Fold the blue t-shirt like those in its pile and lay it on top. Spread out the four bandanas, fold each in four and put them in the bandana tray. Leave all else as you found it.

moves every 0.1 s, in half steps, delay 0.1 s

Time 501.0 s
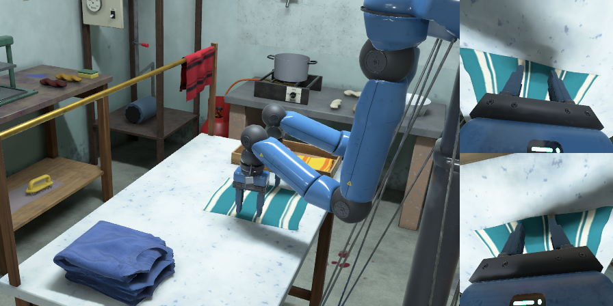C523 R540686627500600500593500464050e618647622 L523686576500600500405500530050e582647526

R500514500 L500514500
R500512500 L500514500
R500508500 L500510500
R500506500 L500506500
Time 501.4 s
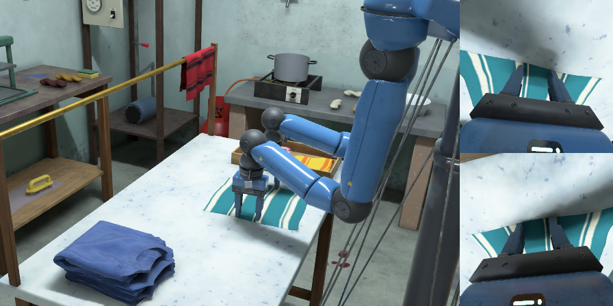C523 R540689627500600500593500464050e618647622 L523690576500600500405500530050e582647525

hold
hold
R500506500500500500495 L500508500500500500495
hold
hold
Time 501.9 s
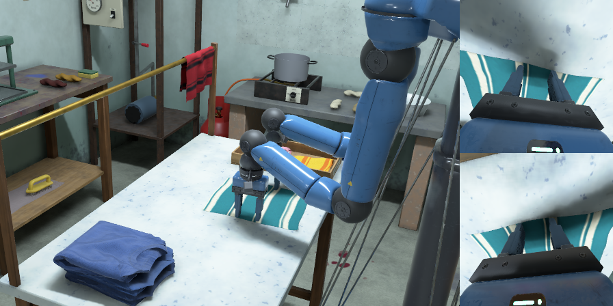C523 R540689627500600500593500464050e618647622 L523690576500600500405500530050e582647526

hold
hold
hold
R500506500500500500495 L500508500500500500495
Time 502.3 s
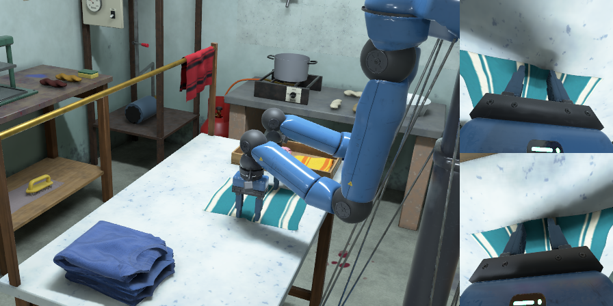C523 R540689627500600500593500464046e618647622 L523690576500600500405500530046e582647526

hold
hold
hold
R500506500500500500496 L500508500500500500495
hold
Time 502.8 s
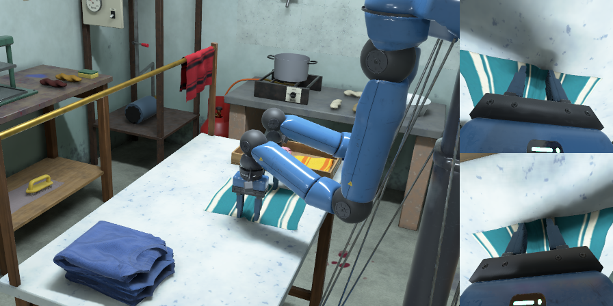C523 R540689627500600500593500464037e618647622 L523690576500600500405500530036e582647526

hold
hold
R498506501499500498494 L500508500500500500495
hold
hold
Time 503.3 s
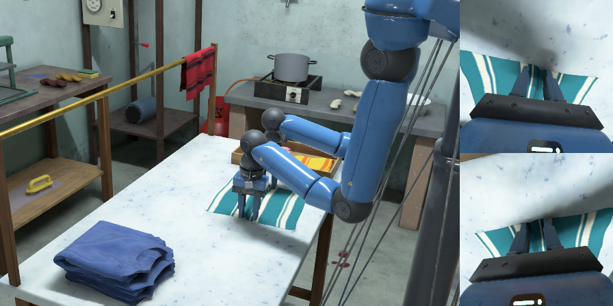C523 R540689627500600500593500464031e618647622 L523690576500600500405500530031e582647526

hold
R500506500500500500496 L500508500500500500496
hold
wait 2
R500506500500500500495 L499508498500500500494
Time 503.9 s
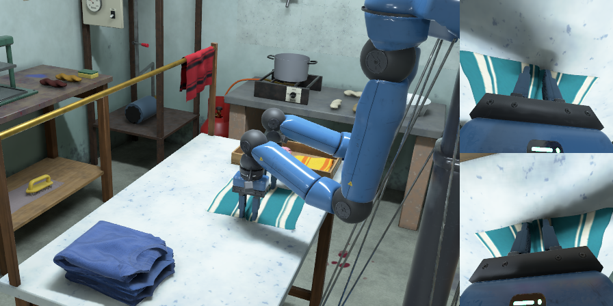C523 R540689627500600500593500464027e618647622 L523690576500600500405500530028e582647525

hold
hold
hold
R501506502499500498496 L500508500500500500496
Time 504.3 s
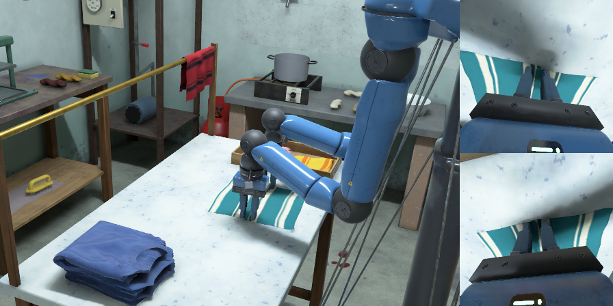C523 R540689627500600500593500464022e618647622 L523690576500600500405500530022e582647525

hold
hold
hold
R500506500500500500495 L499508498500500500495
hold
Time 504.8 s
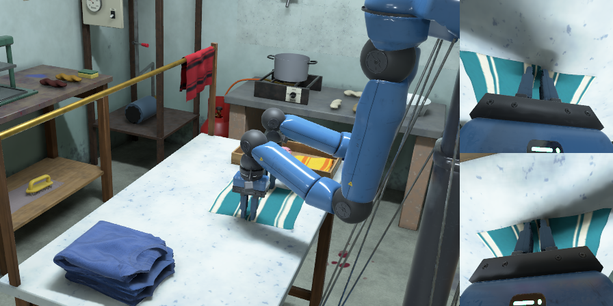C523 R540689627500600500593500464018e618647622 L523690576500600500405500530018e582647525

R500506500
hold
R500506500500500500496 L500508500499500498495
hold
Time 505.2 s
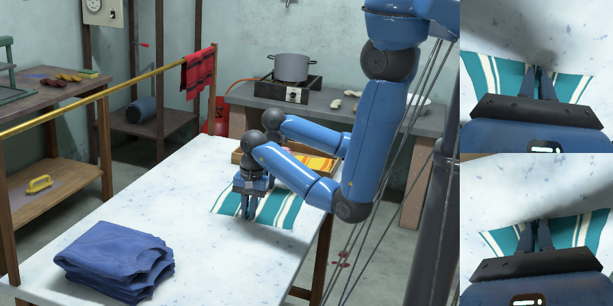C523 R540689627500600500593500464010e618647622 L523690576500600500405500530010e582647525

hold
hold
R500506500499500498497 L500508500500500500497
hold
L502508499500500500504
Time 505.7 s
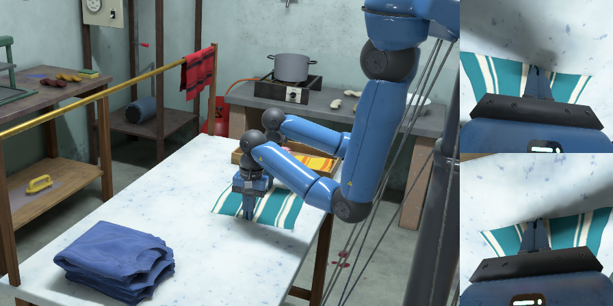C523 R540689627500600500593500464005e618647622 L523690576500600500405500530003e582647526

hold
R502506499500500500495 L502508499499500498495
hold
hold
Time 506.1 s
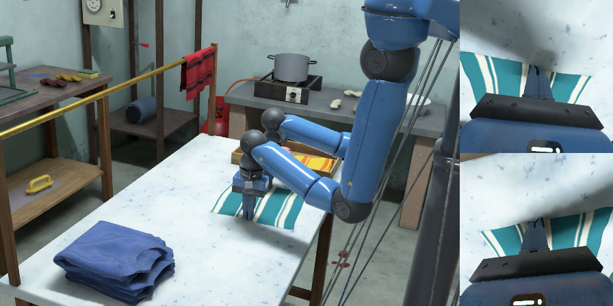C523 R540689627500600500593501464002e618647622 L523690576500600500405500530004e582647526

hold
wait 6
R503506501499500498510 L502506499500500500510
R503504501499500498520 L502506499500500500520
hold
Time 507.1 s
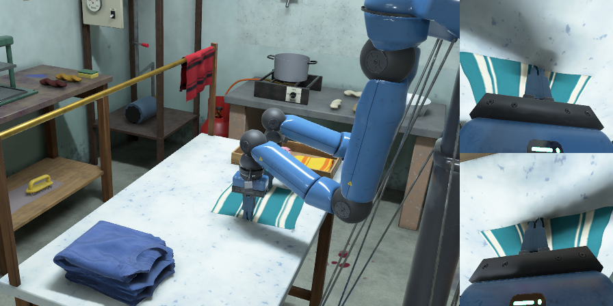C523 R540689627500600500593501464002e618647622 L523690576500600500405500530002e582647525

R500504500
hold
hold
hold
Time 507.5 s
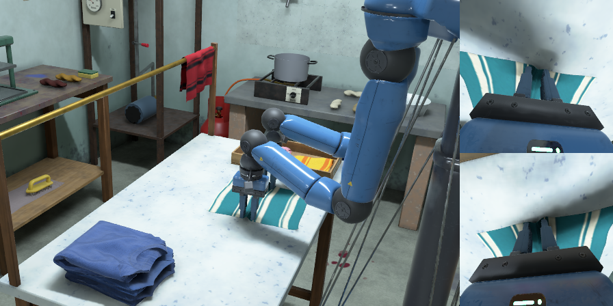C523 R540689627500600500593500464022e618647622 L523690576500600500405500530022e582647525

R500504500500500500510 L501506497499500498510
hold
hold
hold
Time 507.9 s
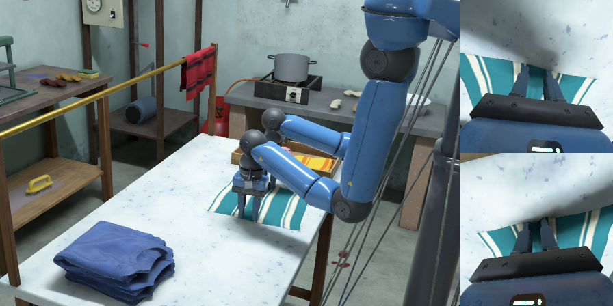C523 R540689627500600500593500464022e618647622 L523690576500600500405500530032e582647526

hold
hold
R500504500500500500510 L500506500500500500510
hold
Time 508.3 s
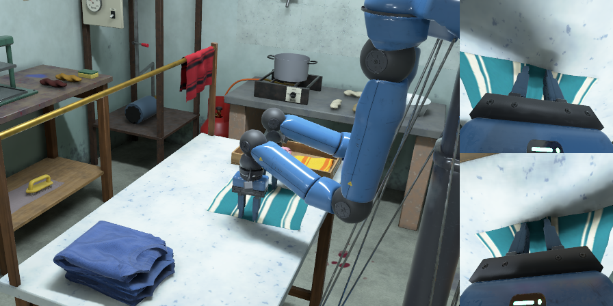C523 R540689627500600500593500464041e618647622 L523690576500600500405500530032e582647526

hold
hold
hold
hold
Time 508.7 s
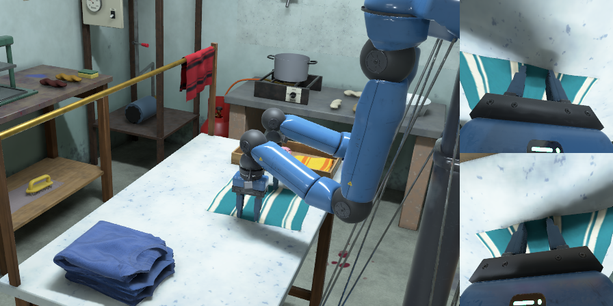C523 R540689627500600500593500464041e618647622 L523690576500600500405500530041e582647526

R500504500500500500510 L502506499500500500510
hold
hold
hold
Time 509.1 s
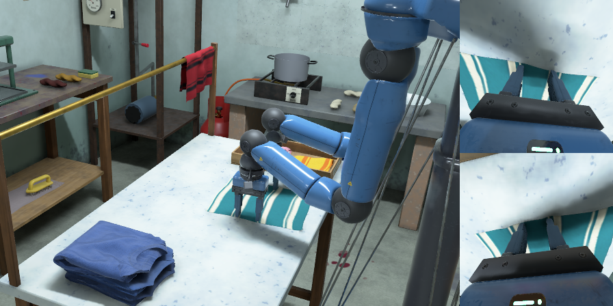C523 R540689627500600500593500464041e618647622 L523690576500600500405500530051e582647526

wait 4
L501504497
R502500499 L501502497
R502498499 L502498499
R502494499 L504492498
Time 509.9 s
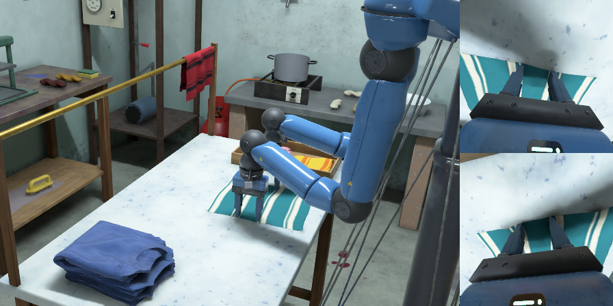C523 R540689627500600500593500464051e618647622 L523690576500600500405500530051e582647525

R504490498 L506490498
R506492498 L509492496
R506496498 L509496496
L506500498
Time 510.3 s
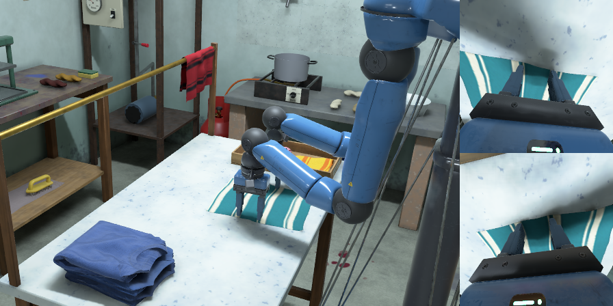C523 R541688627500600500593500464051e619647622 L524688576500600500405500530051e583647525

hold
hold
hold
R502500499 L502500499
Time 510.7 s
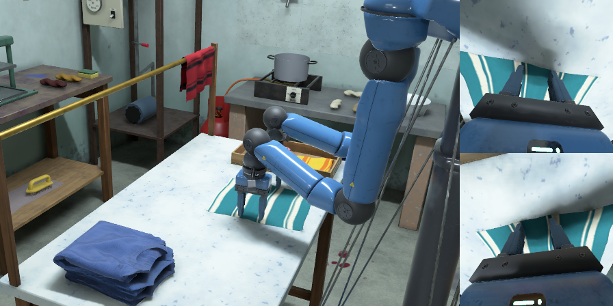C523 R541688627500600500593500464051e619647621 L525688575500600500405500530051e584647524

R504500498 L504500498
R506502498 L507500497
R507502497 L510500498
R507502497 L510502498
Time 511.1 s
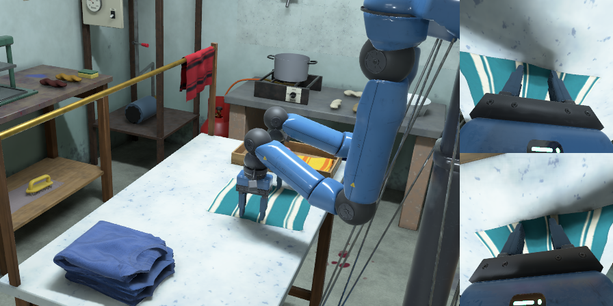C523 R542688627500600500593500464051e620647621 L526688575500600500405500530051e584647524

R506502498 L507504497
R502504499 L504504498
R500504500 L502506499
R500506500 L500508500
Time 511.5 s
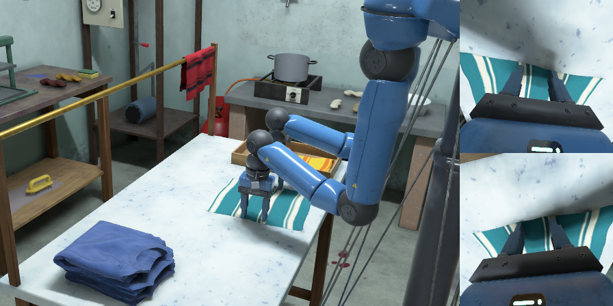C523 R543689626500600500593500464051e621647621 L527689574500600500405500530051e586647523

R500506500 L500508500
R502506499 L500506500
R500506500 L500508500
hold
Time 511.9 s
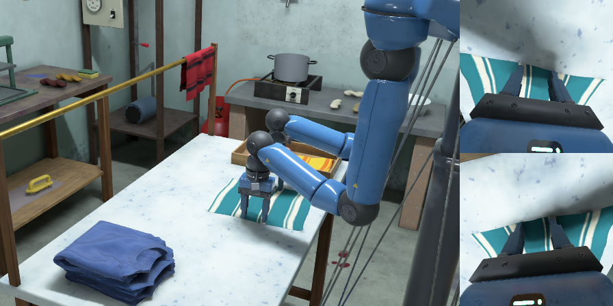C523 R543689626500600500593501464051e621647621 L527690574500600500405500530051e586647523

hold
R500506500500500500494 L500508500500500500494
hold
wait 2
R500506500500500500496 L500508500500500500496
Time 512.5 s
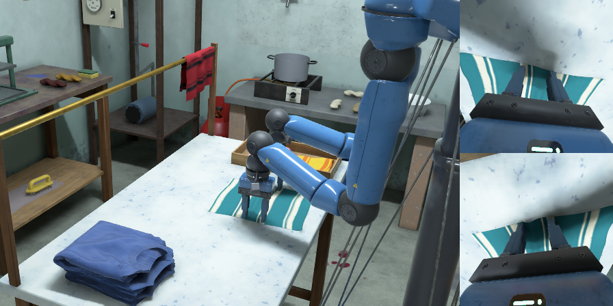C523 R543689626500600500593500464045e621647621 L527690574500600500405500530045e586647523

hold
R498506501500500500495 L500508500500500500495
hold
R500506500500500500495 L498508501500500500495
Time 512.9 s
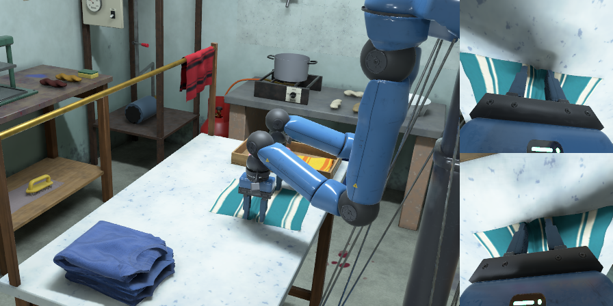C523 R543689626500600500593500464037e621647621 L527690574500600500405500530037e586647523

hold
hold
R498506501499500498495 L500508500500500500495
hold
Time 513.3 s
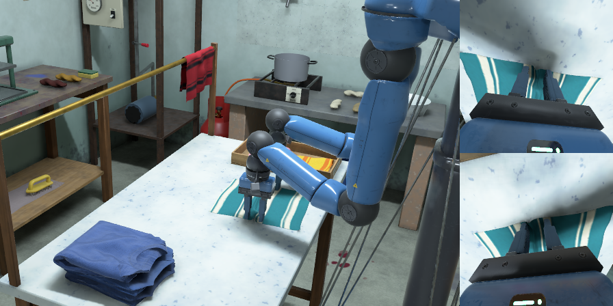C523 R543689626500600500593500464032e621647621 L527690575500600500405500530032e586647523

hold
R501506502500500500496 L500508500500500500495
hold
hold
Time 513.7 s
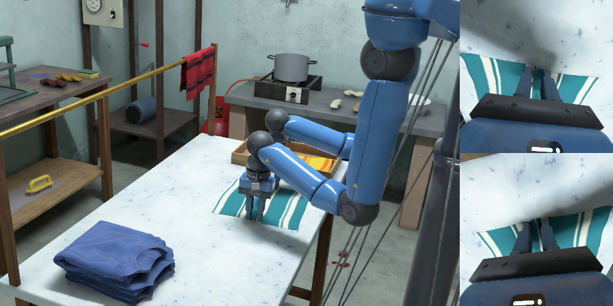C523 R543689626500600500593500464023e621647621 L527690575500600500405500530022e586647523

R500506500500500500495 L498508501499500498495
hold
L500508500500500500500
R500506500499500498495 L499508498500500500496
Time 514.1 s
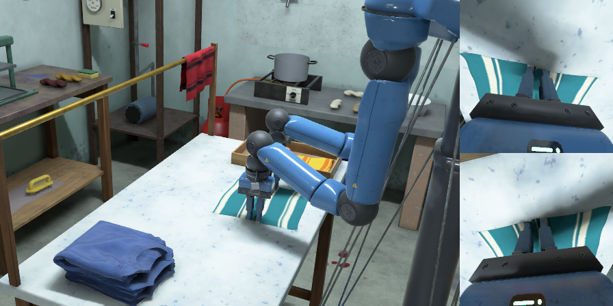C523 R543689626500600500593500464018e621647621 L527690575500600500405500530017e585647523

hold
hold
R500506500500500500496 L500508500500500500495
hold
